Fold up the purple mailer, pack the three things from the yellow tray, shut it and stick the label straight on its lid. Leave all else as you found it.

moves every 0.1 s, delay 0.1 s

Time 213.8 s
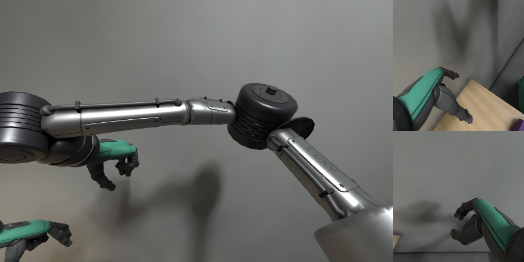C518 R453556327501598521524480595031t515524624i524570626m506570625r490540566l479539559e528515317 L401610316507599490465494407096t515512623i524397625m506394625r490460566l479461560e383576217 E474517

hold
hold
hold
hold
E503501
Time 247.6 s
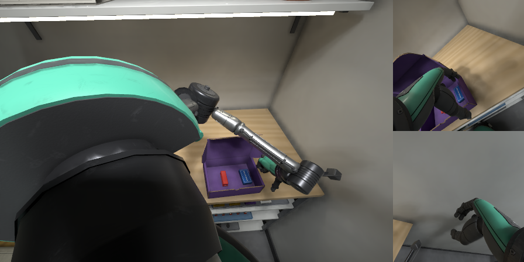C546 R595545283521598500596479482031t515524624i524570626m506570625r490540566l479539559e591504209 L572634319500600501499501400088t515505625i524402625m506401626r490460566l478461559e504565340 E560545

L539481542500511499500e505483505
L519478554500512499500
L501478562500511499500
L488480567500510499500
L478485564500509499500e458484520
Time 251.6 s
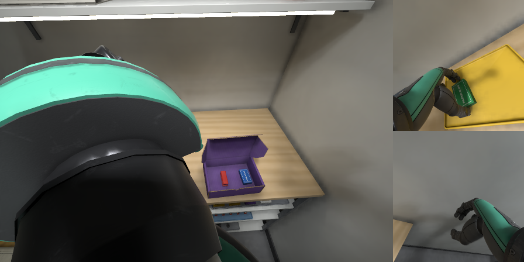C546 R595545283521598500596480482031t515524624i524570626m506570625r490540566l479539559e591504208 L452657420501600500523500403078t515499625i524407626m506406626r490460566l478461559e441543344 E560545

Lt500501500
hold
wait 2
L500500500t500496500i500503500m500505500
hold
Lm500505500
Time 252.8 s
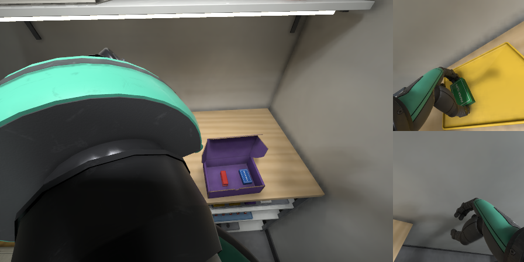C546 R595545283521598500596480482031t515524624i524570626m506570625r490540566l479539559e591504208 L452658420500600500523500403068t516496625i523412626m506414626r490460566l478461559e442544345 E560545

Li500503500
hold
Li500503500
Lt500495500i500500499m500503499
Lt500489500i500503500m500505499r500500498l501500498
Lt500484500i500505500m500507499r500500497
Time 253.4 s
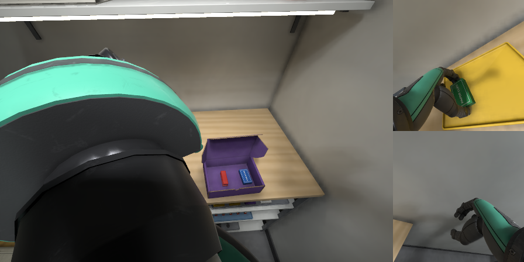C546 R595545283521598500596480482031t515524624i524570626m506570625r490540566l479539559e591504208 L452658420500600500523500403069t515498625i524415626m506413625r490460566l478461559e442544345 E560545

Lt500487500i499507500l501500497
Lt501486500i499509500m500509499r500500497
Lr500500497l500500498
Ll500500498
L500496500r500500497l500499498
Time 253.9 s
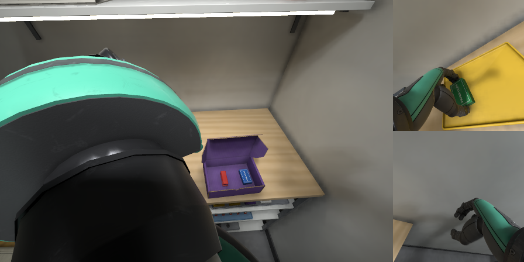C546 R595545283521598500596479482031t515524624i524570626m506570625r490540566l479539559e591504208 L452658420500600500523500403065t515495625i523415626m506415625r490460561l479460555e442544345 E560545

L500489500
L500480499r500499497l500499498
L499471499
L500473499
L500486499r500499499l500499498
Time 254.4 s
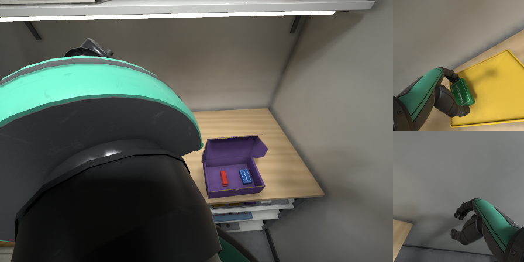C546 R595545283521598500596480482031t515524624i524570626m506570625r490540566l479539559e591504208 L452649420500600500523501403065t515495625i523416626m506416625r490459558l479459552e437539342 E560545

hold
hold
Lt500485499r499499499
L510495497500502500500
Re500500501 L527486490500504500500e491495494
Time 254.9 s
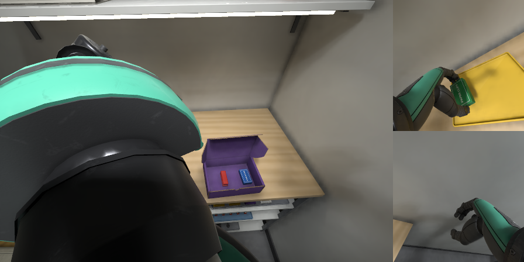C546 R595545283521598500596480482031t515524624i524570626m506570625r490540566l479539559e591504208 L452647420500600500522500403065t515495625i523415626m506416625r490458556l478458551e435537341 E560545

L541480484500506500500
L547479482500508500500
L548481481500508500500
L550482481500507499500
L551483481499507500500
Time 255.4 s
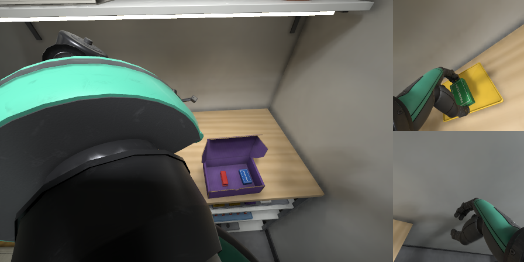C546 R595545283521598500596479482031t515524624i524570626m506570625r490540566l479539559e591505209 L475637411500600501510501401064t515495624i523416626m506416625r490458556l478458551e432534339 E560545

L553484480499508500500
L555484479500509500500
L558483478500509500500
L561483478500509500500
L564484477499509499500
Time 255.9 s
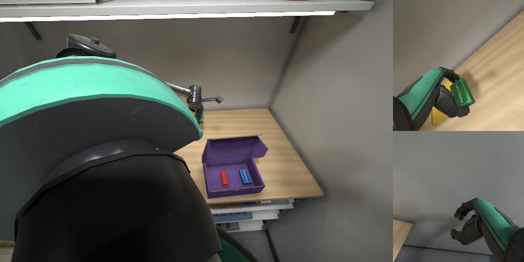C546 R595545283521598500596479482031t515524624i524570626m506570625r490540566l479539559e591505208 L506628400500600501495501400064t515495624i523416626m506416625r490458556l478458551e436536342 E560545

L565485477499509500500
L566486475500510500500
L565489474500510500500
L563491472500509499500e541511511
L563494470500507499500e546510509
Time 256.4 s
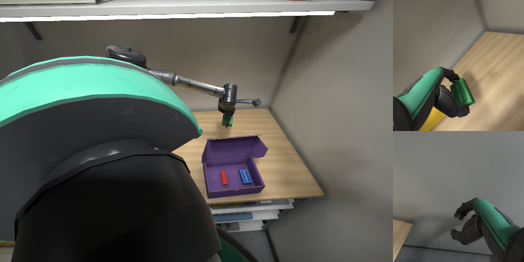C546 R595545283521598500596479482031t515524624i524570626m506570625r490540566l479539559e591505208 L541621386500600500477500403064t515495624i523416626m506416625r490458556l478458551e453543349 E560545

L563497468501505500500e551511506
L562499465
L562500463500501500500
L556500459
L545500454500499499500e549509489
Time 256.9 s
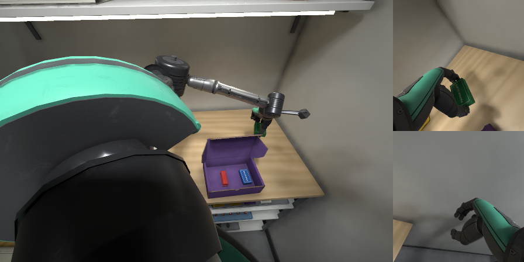C546 R595545283521598500596479482031t515524624i524570626m506570625r490540566l479539559e591504208 L575620367500600500471500404064t515495624i523416626m506416625r490458556l478458551e481549351 E560545

L533503448500496499500e542508487
L523509442500493500500e540511484
L515516440500492500500e536515481
L508518442500491500500e532518479
L494519447500490500500e521517483
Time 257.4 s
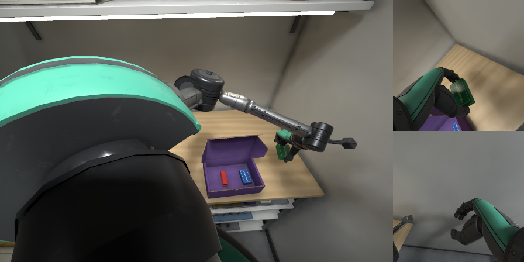C546 R595545283521598500596479482031t515524624i524570626m506570625r490540566l479539559e591505208 L589625337500600500481500402064t515495624i523416626m506416625r490458556l478458551e504556343 E560545

L476521451500490500500e507518489
L461517462500491500500e492515498
L452511479500493500500e480510506
L447507494499494500500e470504513
L445505501499495500500
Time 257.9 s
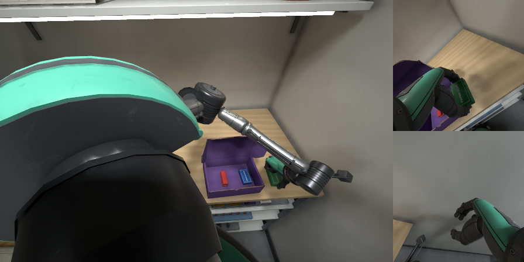C546 R595545284521598500596480482031t515524624i524570626m506570625r490540566l479539559e591505209 L572634318501600501498501400064t515495624i523416626m506416625r490458556l478458551e505564339 E560545

L444503507500496501500
L445501512500495501500
L453501515499494501500
L467503517499494501500
L481512518500496501500
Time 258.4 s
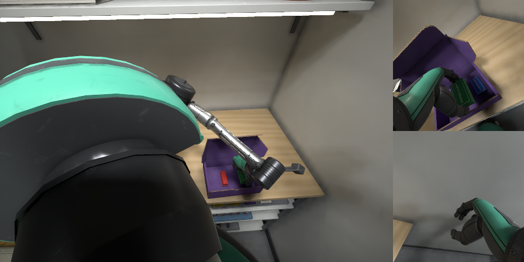C546 R595545283521598500596480482031t515524624i524570626m506570625r490540566l479539559e591505208 L545635323500600500508500400064t515495624i523416626m506416625r490458556l478458551e484562347 E560545

L492525518e493500501
L498532514e501505498
L500530507e504509496
L500526501e505510495
L500523500e505510495
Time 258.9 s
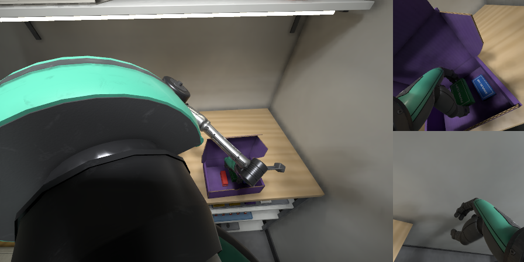C546 R595545283521598500596480482031t515524624i524570626m506570625r490540566l479539559e591505208 L541649330500600500510500400064t515495624i523416626m506416625r490458556l478458551e479563347 E560545

L500521500e505509496
L500520500e505508496
L500514500
L500506500
hold
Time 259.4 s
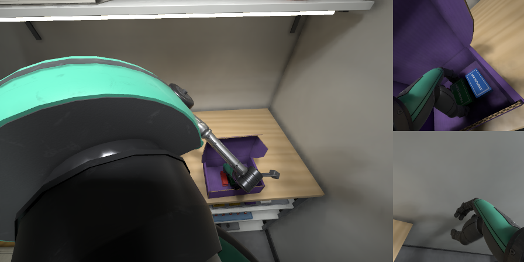C546 R595545283521598500596480482031t515524624i524570626m506570625r490540566l479539559e591505208 L541659330500600500510500400064t515495624i523416626m506416625r490458556l478458551e482568344 E560545

hold
Lt501489500i500505499m499506499r500499500
Lt500496500i500502500m500502500r500499500
L500499500t500501500i500499500m500499500r500501500
Lt500501500i500499500r500501500
Lt500501500i500498500m500498500
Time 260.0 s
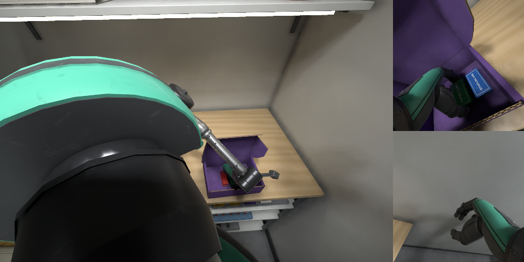C546 R595545283521598500596480482031t515524624i524570626m506570625r490540566l479539559e591505208 L541659330500600500510500400067t515496624i523415626m506415625r490457556l478458551e482568344 E560545

Lt500502500i500498500m500498500
Lt500505500i500494500m500493500r500500501l500501501
Lt500506500i500492500m500492500r500502503
Lt500503500r500501506l501502505
Ll501501504
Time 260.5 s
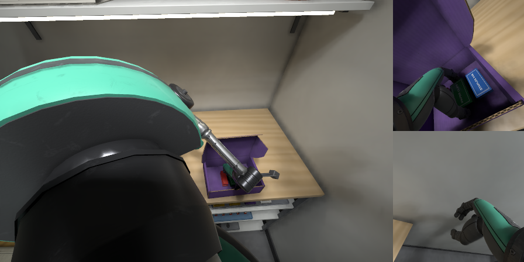C546 R595545283521598500596480482031t515524624i524570626m506570625r490540566l479539559e591505208 L541659330500600500510500400081t515503624i524407626m506407625r490459558l478459552e482568344 E560545

Lr500500503l501502504
Lr500500502l501502503
L500497499r500500502
L500483498500499500500r500500502l500500502
L500469496r500500502
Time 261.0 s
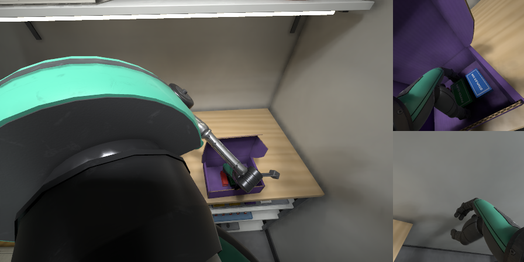C546 R595545283521598500596480482031t515524624i524570626m506570625r490540566l479539559e591505208 L541658329500600500510500401082t515502624i524405626m506405625r490460564l479462558e482568344 E560545

L501462495r500500502
L501462495l500499501
L501462495e497485506
L501465496e498485506
L501478497
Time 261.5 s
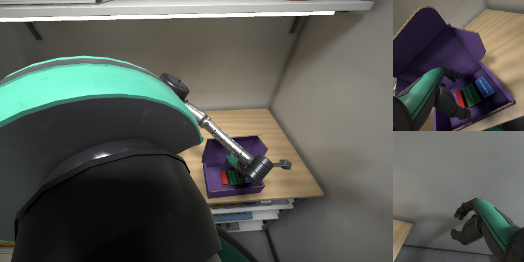C546 R595545283521598500596480482031t515524624i524570626m506570625r490540566l479539559e591505208 L542638327500600500511500401082t515502624i524405626m506405625r490460566l478461559e479562348 E560545

L500492499
L500499500
hold
L501499497500501499500
L508493485500505497500
L517486471501509494500
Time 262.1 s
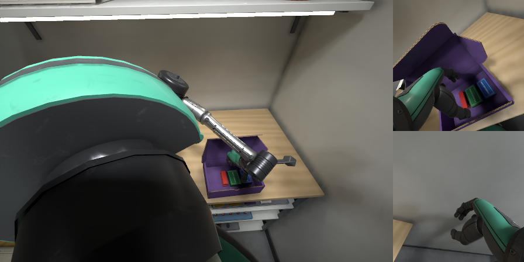C546 R595545283521598500596480482031t515524624i524570626m506570625r490540566l479539559e591505208 L542634326500600500510500401082t515502624i524405626m506405625r490460566l478461559e479559348 E560545

L528482465502514490500
L537482464502518487500e523502496
L541482465502520486500e525500495
L539483469501518487500e522500495
L523490481500511492500
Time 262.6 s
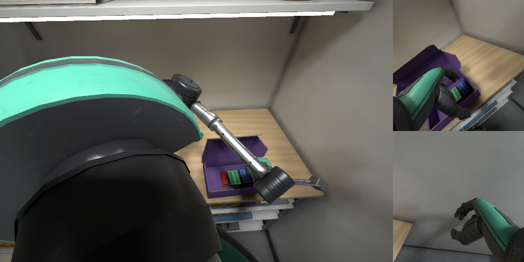C546 R595545283521598500596479482031t515524624i524570626m506570625r490540566l479539559e591505209 L559625309519598501483504402082t515502624i524405626m506405625r490460566l478461559e490561346 E560545

L507497493500504497500
hold
L499500501
hold
hold
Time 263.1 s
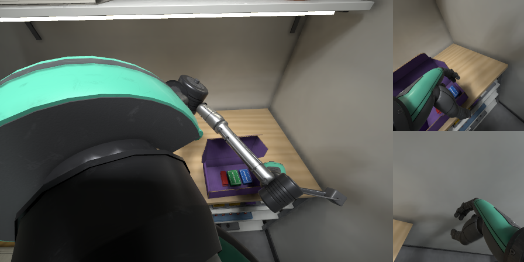C546 R595545283521598500596479482031t515524624i524570626m506570625r490540566l479539559e591505208 L565622304526597499474506404082t515502624i524405626m506405625r490460566l478461559e493561345 E560545

B499500502
B499498508
B500496517
B501493526
B500491534
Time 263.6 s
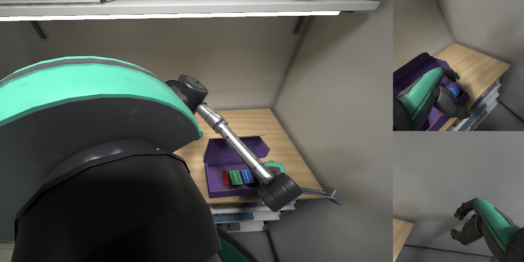C546 R595545283521598500596479482031t515524624i524570626m506570625r490540566l479539559e591505208 L565622304526596499474506404082t515502624i524405626m506405625r490460566l478461559e493561345 E560545

B500489541
B501487549
B501485556
B501483562
B501482567
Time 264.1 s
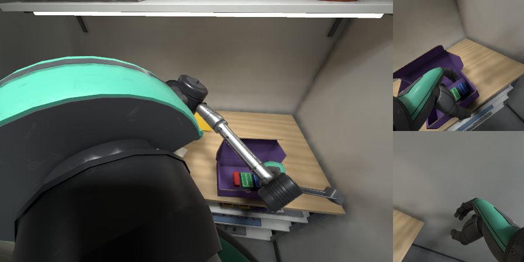C546 R595545283521598500596479482031t515524624i524570626m506570625r490540566l479539559e591505208 L565622304526596499474506404082t515502624i524405626m506405625r490460566l478461559e493561345 E560545

B501481572
B501480576
B501479579
B502478581
B502478582
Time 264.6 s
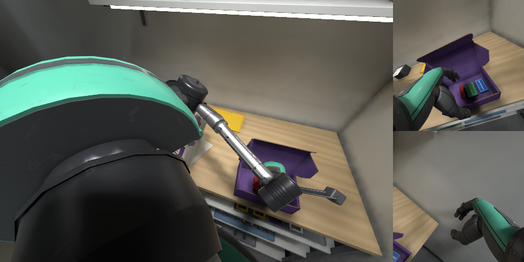C546 R595545283521598500596479482031t515524624i524570626m506570625r490540566l479539559e591505208 L565622304526596499474506404082t515502624i524405626m506405625r490460566l478461559e493561345 E560545

B502479582
B501479580
B501479578
B501480576
B501481572
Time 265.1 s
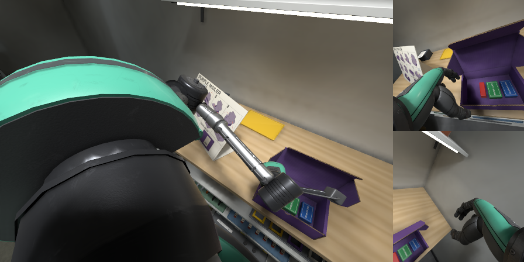C546 R595545283521598500596480482031t515524624i524570626m506570625r490540566l479539559e591505208 L565622304526597499474506404082t515502624i524405626m506405625r490460566l478461559e493561345 E560545

B501482567
B501484562
B501485555
B501487548
B500489541
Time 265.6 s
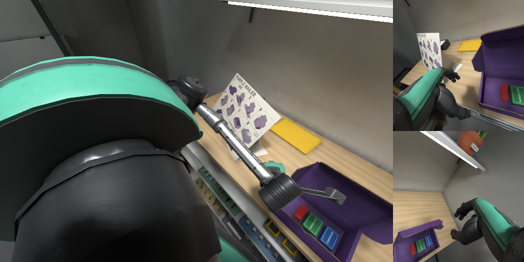C546 R595545283521598500596480482031t515524624i524570626m506570625r490540566l479539559e591505209 L565622304526597499474506404082t515502624i524405626m506405625r490460566l478461559e493561345 E560545

B500491533
B500493525
B500496516
B500499507
hold
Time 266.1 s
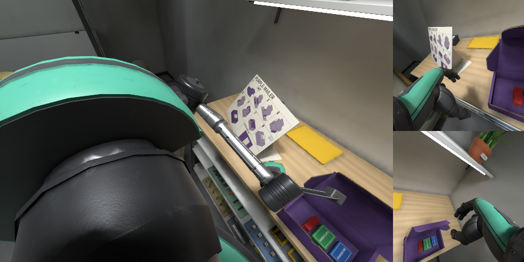C546 R595545284521598500596480482031t515524624i524570626m506570625r490540566l479539559e591505209 L565622304526597499474506404082t515502624i524405626m506405625r490460566l478461559e493561345 E560545

hold
hold
hold
hold
R500504500e501504500 L500504499e492519496
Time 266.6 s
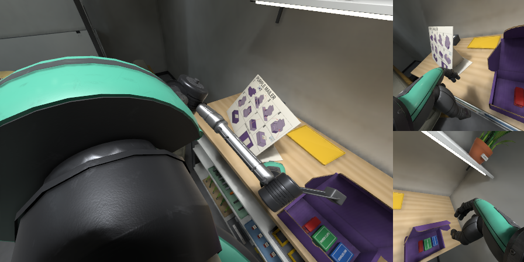C546 R595545283521598500596479482031t515524624i524570626m506570625r490540566l479539559e591505208 L565622304526597499474506404082t515502624i524405626m506405625r490460566l478461559e493561345 E560545

R500512500e501512501 L500512500e482544491
R500521501e502520501 L499521500e477559486
R500525501e502523501 L500525501e477561483
R500523500e502521501 L501524500e479557481
R500521499e502519500 L500521500e482552480
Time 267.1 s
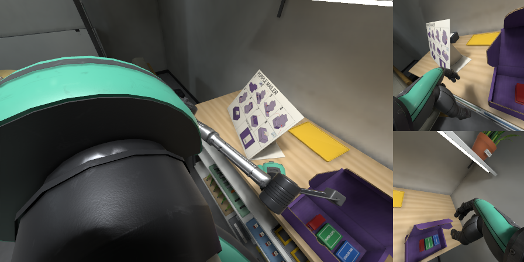C546 R594547283521598500596480482031t515524624i524570626m506570625r490540566l479539559e591505208 L564624303526597498474505404082t515502624i524405626m506405625r490460566l478461559e483577339 E560545

R500516499e501517500 L500516499e483550478
R499509499e500513500 L500510499e485547475
L500503500e488532478
R500498500 Le493512488
hold
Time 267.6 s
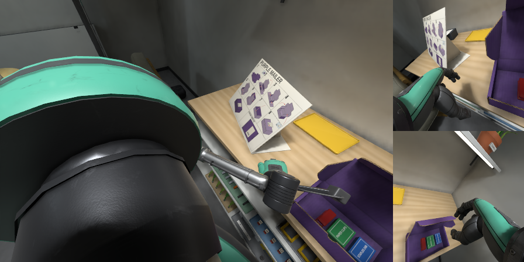C547 R592544282521598500596479482031t515524624i524570626m506570625r490540566l479539559e589503207 L562621302526597498474505404082t515502624i524405626m506405625r490460566l478461559e473591326 E560545

hold
hold
E495500
L500500500 E476501
E446503
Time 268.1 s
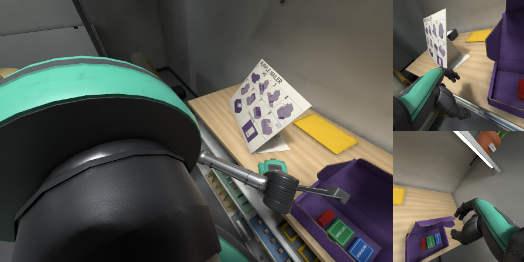C547 R592545282521598500596479483031t515524624i524570626m506570625r490540566l479539559e590503208 L562622303526597499475505403082t515502624i524405626m506405625r490460566l478461559e472592325 E560545

E412506
E382508
E362509
E354509
E358509
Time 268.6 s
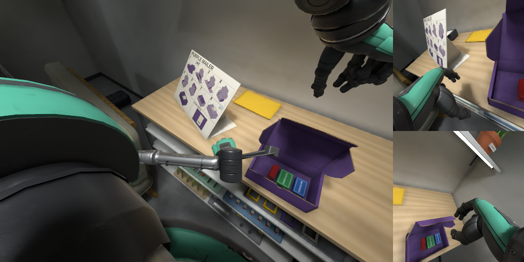C549 R559544319519598510594479528031t515524624i524570626m506570625r490540566l479539559e590502251 L522621323524597510521505402082t515502624i524405626m506405625r490460566l478461559e432591303 E533547

E373508
E399507
E433504
hold
hold
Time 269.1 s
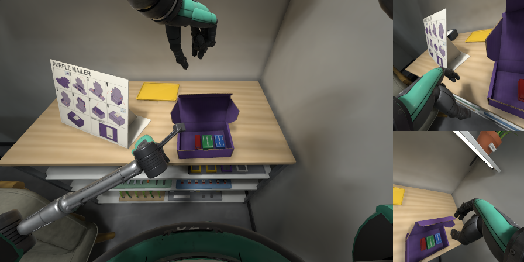C552 R494543337509598519558479579031t515524624i524570626m506570625r490540566l479539559e560501302 L462620319513597523575505434082t515502624i524405626m506405625r490460566l478461559e402590248 E496549

hold
hold
hold
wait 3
R499502499499499501500
R497505498497497502500
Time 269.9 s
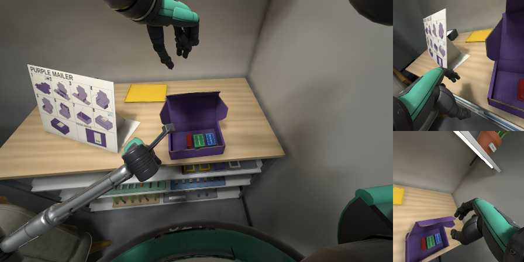C552 R488543337508598519554480582031t515524624i524570626m506570625r490540566l479539559e556501305 L458620317512597523579505438082t515502624i524405626m506405625r490460566l478461559e402590243 E493550

R495507497495495503500e504512505
R493509496493493505500e506517507
R492512495491491506500e508521508
R491512494491489508500e510526509
R491513494490488509500e512531509
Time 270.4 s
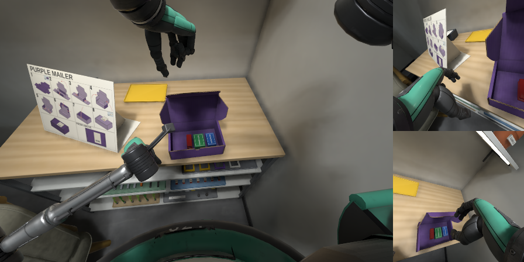C552 R485548334498600507544495589031t515524624i524570626m506570625r490540566l479539559e559508307 L458619317512597523579505438082t515502624i524405626m506405625r490460566l478461559e402590243 E493550

R492513494490488511500e514532507
R493512495490488513500e516537505
R495510497490487514500e519540503
R498510499491487515500e520544500
R502508502493489516500e522545496
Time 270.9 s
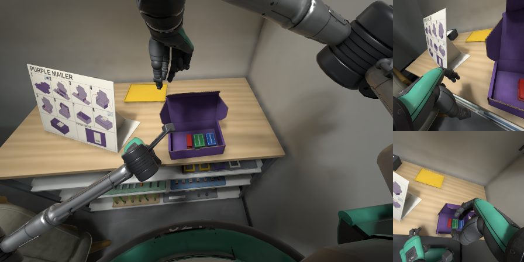C552 R480554330476596485520520596031t515524624i524570626m506570625r490540566l479539559e567527311 L458620317512597523579505438082t515502624i524405626m506405625r490460566l478461559e402591243 E493550

R507509505495491516500e522547493
R512506508497492516500e523545488
R517508511499493515500e525546483
R523508514501496514500e526542479
R528511515503498513500e526540475
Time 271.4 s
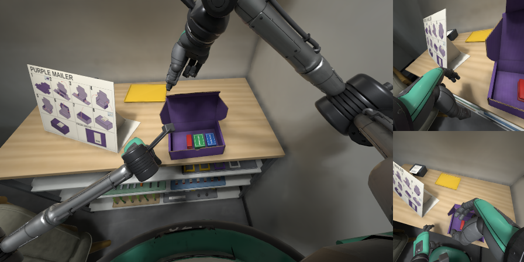C552 R485558334453584474497528596031t515524624i524570626m506570625r490540566l479539559e579551306 L458620317512597523578505438082t515502624i524405626m506405625r490460566l478461559e402590243 E493550

R533511515505499511500e526537471
R537513515506500508500e526532468
R539514515508502506500e525527467
R540514513509503503500e524522466
R501499500500500500500
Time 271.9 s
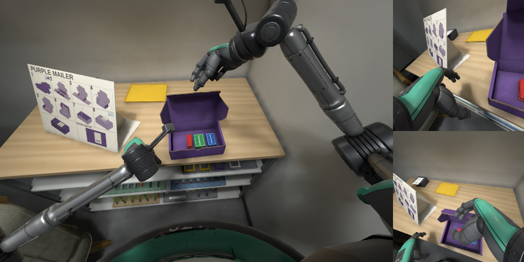C552 R500563341440578480493519598031t515524624i524570626m506570625r490540566l479539559e593569291 L458620317512597523579505438082t515502624i524405626m506405625r490460566l478461559e402590243 E493550

hold
hold
L501499500
hold
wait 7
R501501499e457541495
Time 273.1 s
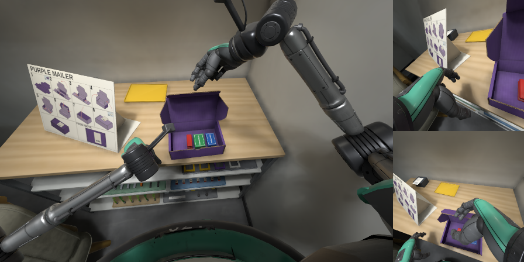C552 R500563342440578481493519598031t515524624i524570626m506570625r490540566l479539559e593569291 L458619317512597523579505438082t515502624i524405626m506405625r490460566l478461559e402590243 E493550

Re405571487
Re418549486
hold
hold
hold
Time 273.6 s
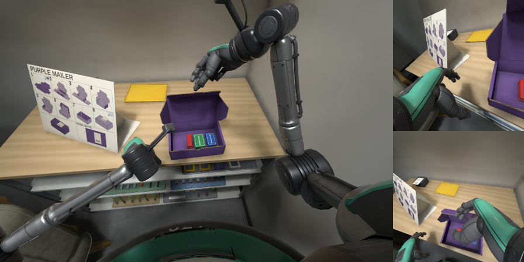C552 R500563342440578481493519598031t515524624i524570626m506570625r490540566l479539559e566588287 L458620317512597523579505438082t515502624i524405626m506405625r490460566l478461559e402590243 E493550

hold
R519503505503500501500t500494501i500506500m500506500e524500494 L499486511504508494500t500493500i500505500m500506500
R537507511506501503500t500490501i500510500m500510500e538503484 L498472524508517489500t500488500i500511500m500511500
R548514518507501504500e534509473 L497467536511523486500t500487500i500511500m500512500
R552522523508501505500t500494500e525513468 L497468545512526483500t500498500i500499500m500502500
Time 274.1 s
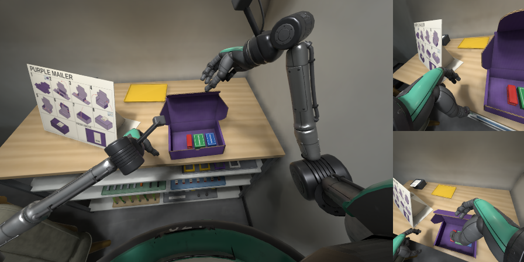C552 R510565345438577486493513599045t515517625i524577626m506577625r490540566l479539559e574589283 L458612324526593527568503427066t515494624i524413626m506413625r490460566l478461559e397586242 E493550

R549532525508502505500i500502500m500502500 L495471550513528481500t500490500i500503500m500504500r500500499
R544540523508502504500 L494474552514527481500t500499500i500502500r500501500
R536547519507502504500 L493482555512523484500t500496500m500505500r500500501
R529553517507502504500 L494492553510517488500i500504500r500500501
R518549525507502504500 L497496534507509493500t500488499i500505500m500505499r500500499l500500499
